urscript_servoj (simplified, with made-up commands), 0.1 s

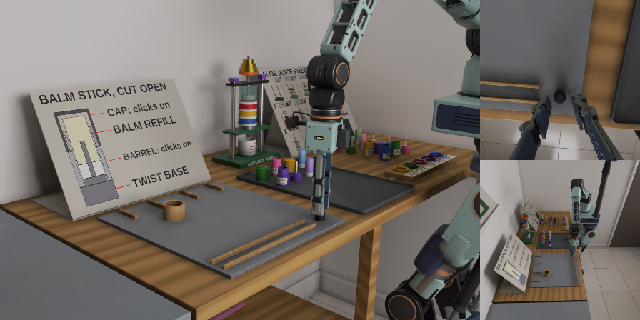R joints -59 50 16 99 -22 33 68, 193 483 48, 0 1 -100, 35 -94 -1, 34. Torso joints 383. Base. Camera -432 1429 441, 65 -71 -26, -74 -68 1
servoj([-1.0320, 0.8793, 0.2803, 1.7294, -0.3923, 0.5821, 1.1915])
rq_move(192)
set_torso([0.383])
set_base([0.000, 0.000, 0.0000])

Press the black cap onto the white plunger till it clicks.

servoj([-1.0415, 0.9060, 0.2678, 1.7234, -0.3993, 0.5581, 1.1968])
